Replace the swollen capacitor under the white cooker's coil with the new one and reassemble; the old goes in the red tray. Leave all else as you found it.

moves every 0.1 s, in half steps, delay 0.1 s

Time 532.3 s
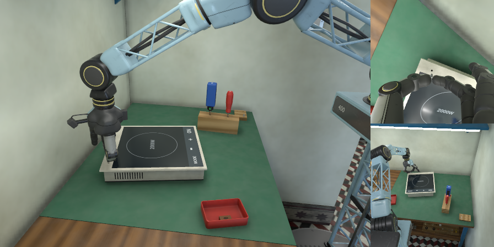C525 R442613426496600508457491590001t500486659i530595676m500510660r470595676e546491405

hold
R500502500
R499506501
R496508501500502500500
R494510500
R497508500
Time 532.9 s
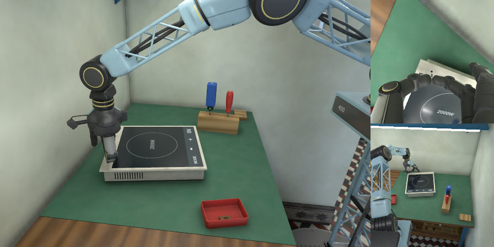C525 R441615426496600508458491590001t500486659i530595676m500510660r470595676e545493405

R500506500
R500506500
R500506500
R500506500
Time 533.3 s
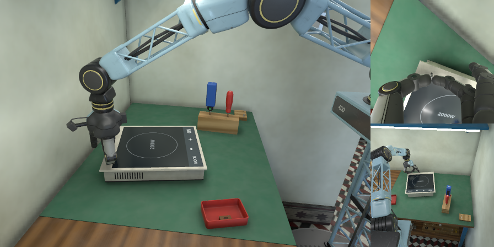C525 R441616426496600508458491590001t500486659i530595676m500510660r470595676e545494405

R500506500
R499506501
R498504504
R500504506
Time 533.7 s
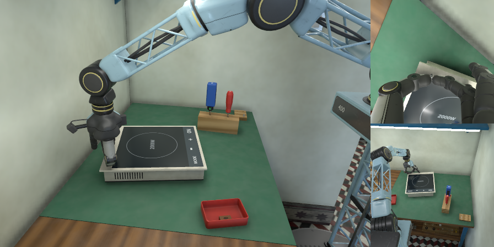C525 R440617426496600508458491590001t500486659i530595676m500510660r470595676e545495405

R501506504
R500508503
R499506501
R500504500
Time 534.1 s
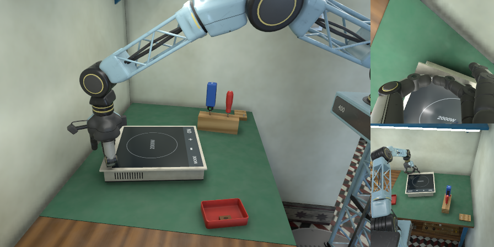C525 R440619426496600508458491590001t500486659i530595676m500510660r470595676e544496406

R500504500
R500504500
R500500500
hold
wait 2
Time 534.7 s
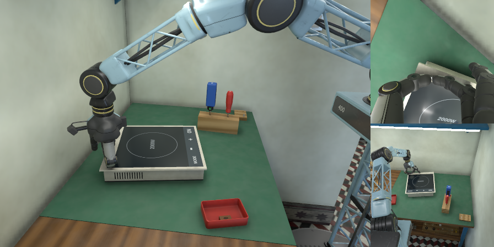C525 R440619427496600508458491590003t500484659i530595676m500511660r470595675e544496406

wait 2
Rt500503498m500496497
Rt500501499m500499499
Rt500499500m500501500
hold
Rt500498500m500501500
Rt500498500m500502500
Rt500496500i500502499m500505500r500502499
Rt500495500i500513493m500507500r500511495
Rt500497500i500520489m500505500r500523487
Ri500518490r500519488
Ri500514490r500516488
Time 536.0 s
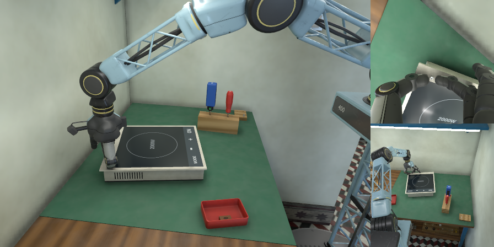C525 R440619427496600508458491590014t500480659i530612667m500517660r470614665e544496406

Ri500511491r500509492
Ri500509493r500507495
Rr500504497
Rt500500499
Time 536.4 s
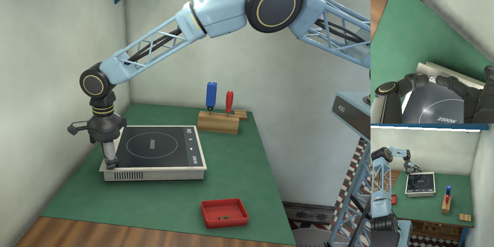C525 R440619427496600508458491590014t500480659i530624658m500517660r470624657e544496406

hold
R501492501r500503498
R501474501
R504462510500498500500r500502498
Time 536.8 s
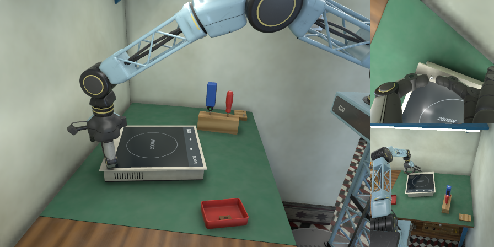C525 R441618427496600508458491590014t500480658i530624657m500517660r470623658e545494406

R515466532500496500500r500501499
R528476558499494499500
R541480581499492499500
R547480597500490500500
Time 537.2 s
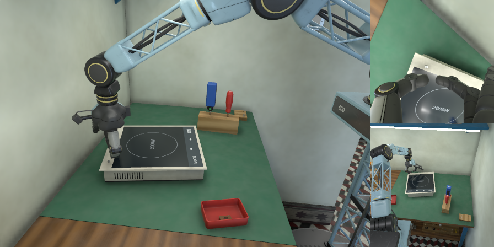C525 R445611435496600508455491589014t500480658i530624657m500517660r470625657e548485411

R553478603500490500500
R553478606501490499500
R553478606501490499500
R553478603499490499500
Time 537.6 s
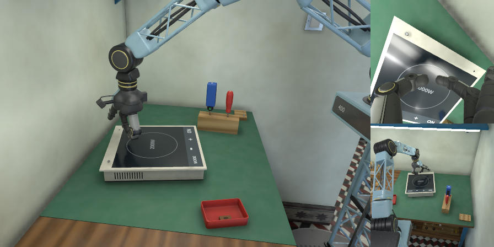C525 R456607458495600508448491585014t500480658i530624657m500517660r470625657e552474423

R554478605499490499500
R551478607500490500500
R551478605500490500500
R551478605500490500500
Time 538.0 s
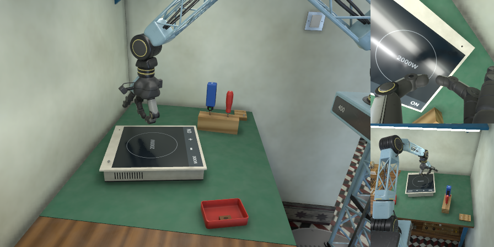C525 R467602481494600507441491581014t500480658i530624657m500517660r470625657e558466437

R553478606501490499500
R553480606500490497500
R551478605499490499500e524482556
R553478606500490500500
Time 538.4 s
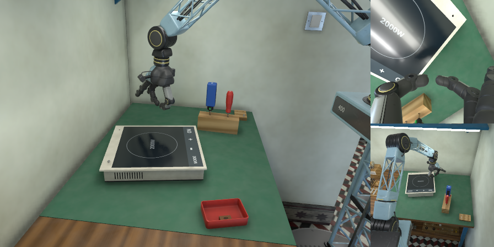C525 R480597507494600506434491575014t500480658i530624657m500517660r470625657e563461451

R551478605500490500500
R551478605500490500500
R553480606500490500500
R553480606500490500500
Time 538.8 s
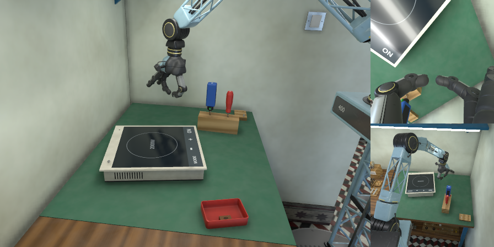C525 R492592531494600506429491569014t500480658i530624657m500517660r470625657e569458464

R553478606500490500500
R551478605500490500500
R551478605500488500500
R556482603500488500500
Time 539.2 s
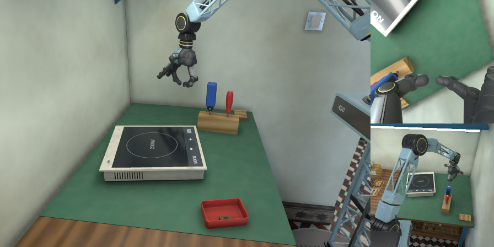C525 R503588554493600505423491563014t500480658i530624657m500517660r470625657e576458478

R566490597500488500500
R579504582500488500500
R593520559500488500500
R602536535500488500500
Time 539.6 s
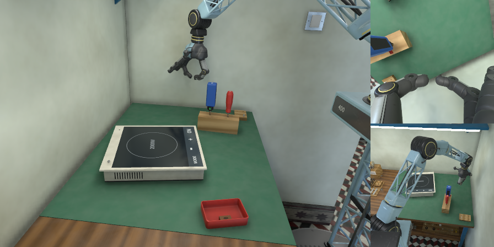C525 R520588572493600504417492555014t500480658i530624657m500517660r470625657e584457490

R603548507500488500500
R601556490500488500500
R602560481500490500500
R600560480500490500500
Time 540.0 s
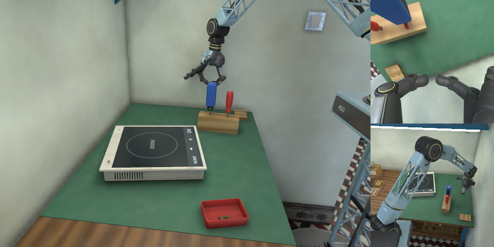C525 R543600571492600504413491548014t500480658i530624657m500517660r470625657e594453496

R600560477500490500500
R600560477500490500500
R602560478500490500500
R597558480500490500500
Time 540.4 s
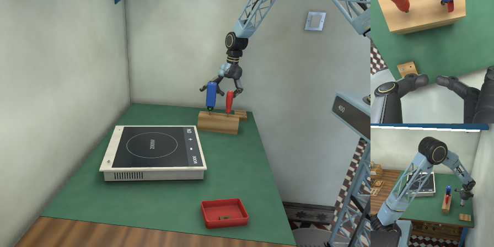C525 R562612567492600504410491542014t500480658i530624657m500517660r470625657e604452503

R587552480499490499500
R572544484499492499500
R552532489500494500500
R534520493500496500500
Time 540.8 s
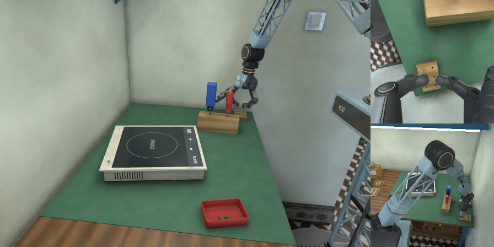C525 R580623563492600503407491535014t500480658i530624657m500517660r470625657e612453510

R517508495
R504502499
hold
hold
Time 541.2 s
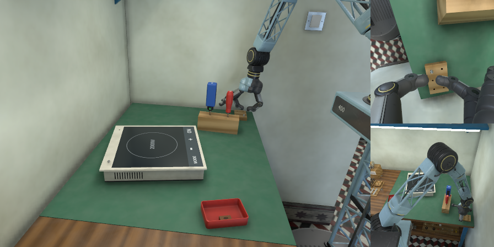C525 R583625562492600503406491534014t500480658i530624657m500517660r470625657e613454511

R497518500
R494532500
R494534500
R499524499
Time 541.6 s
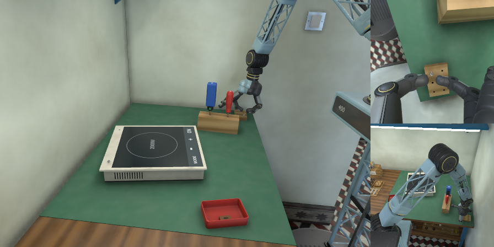C525 R582629563492600503406491534014t500480658i530624657m500517660r470625657e611458514

R501512499
hold
hold
hold
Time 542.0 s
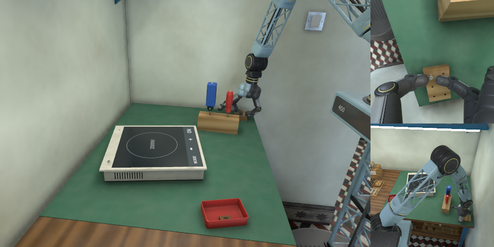C525 R582632562492600503406491534014t500480658i530624657m500517660r470625657e611459515

Rt500503500m500496499
Rt500505500m500494499
hold
Rt500504500m500495500
Rt500504500m500496500
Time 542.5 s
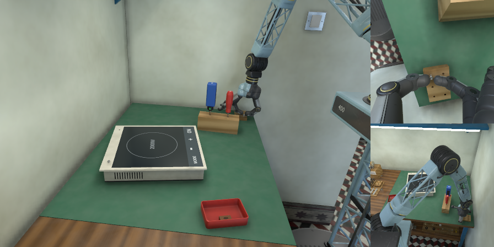C525 R582632562492600503406491534004t500485658i530624657m500512660r470625657e611459515

Rm500496500
Rt500499500m500499500
Rt500500499i500499501m500496498r500498502
Rt500502498i500495505m500494496r500493506
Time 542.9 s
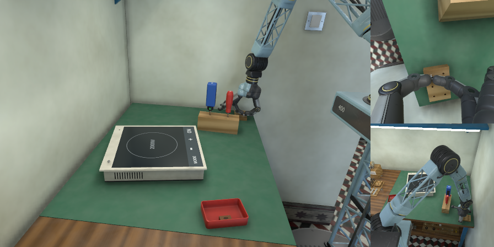C525 R582632562492600503406491534002t500486658i530624657m500510661r470625657e611459515

Rt500503498i500491507m500494496r500493506
Rt500505498i500492507m500494497r500492506
Ri500492506r500492506
Ri500492506r500492506
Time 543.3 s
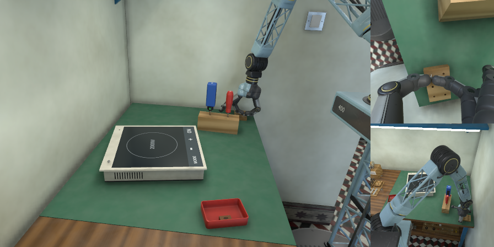C525 R582632562492600503406491534001t500485658i530615665m500510660r470615664e611459515

Ri500492505r500492505
Ri500492505r500492505
R500498500i500493504m500493496r500492505
R500496500t500504497i500493504r500492505
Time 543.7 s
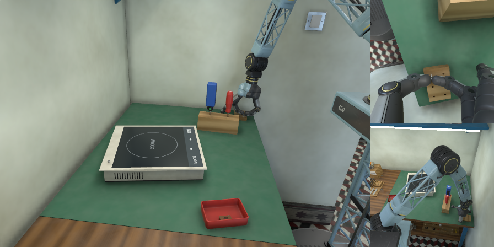C525 R582632562492600503406491534001t500485658i530606671m500510660r470607670e611458515

R500494500i500494503r500492504
R500492500i500495503
R500488500i500496502r500496502
R500484500i500496502r500496502
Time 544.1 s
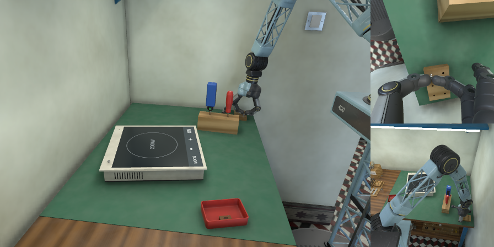C525 R582630562492600503406491534001t500485658i530600674m500510660r470598675e612457514

R500482500i500498501
R500480500e497486484
R486474502500496500500i500499500r500499500
R463466507500490500500
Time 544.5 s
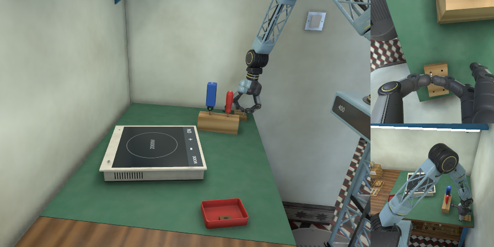C525 R582626563492600503406491534001t500485658i530597676m500510660r470595677e611454510

R439454510500482500500
R417444513500474500500i500498500
R404436513500470500500
R399432513500470500500
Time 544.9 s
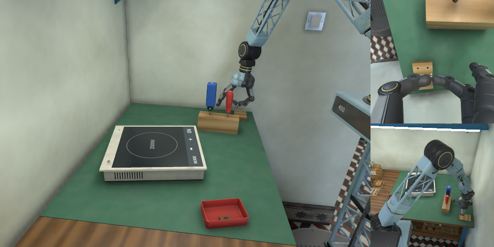C525 R567615565491600502402491519001t500485658i530595676m500510660r470594676e607452505

R396436507500470500500
R393444497500468500500
R391458480500466500500
R390472462500466500500
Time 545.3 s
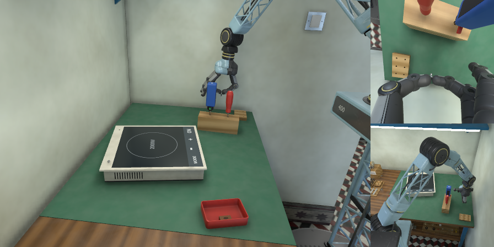C525 R541601564491600499401491491001t500485658i530594676m500510660r470594676e601452500

R392486446500468500500
R397498434500468500500
R403508428501470501500
R403510426500472503500
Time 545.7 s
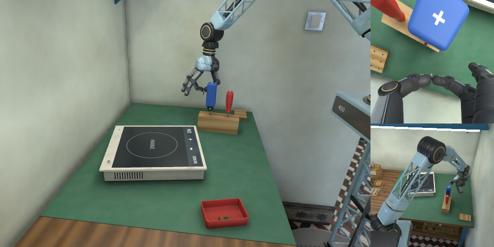C525 R518600551492600497406492468001t500485658i530594676m500510660r470594676e591456496

R405512424499470501500
R405512424500470500500
R403512423501470501500
R403510423501472501500
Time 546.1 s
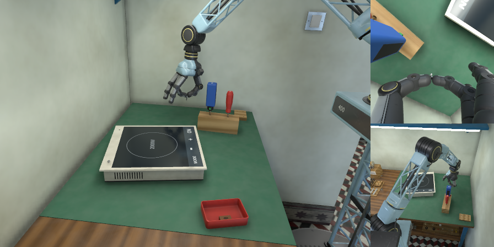C525 R500602536493600496414492450001t500485658i530594676m500510660r470594676e581462491

R405510424499472501500
R405512424499470501500
R406512423500470500500
R405510424501470501500
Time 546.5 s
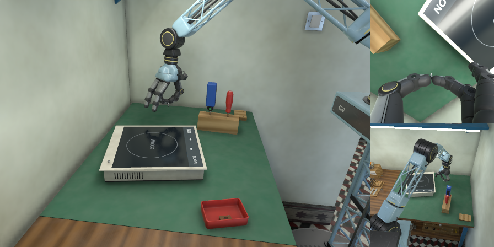C525 R476605517495600494429492430001t500485658i530594676m500510660r470594676e569471486

R405510424500472503500
R405512424499472501500
R405512424500470500500
R403512423501470501500
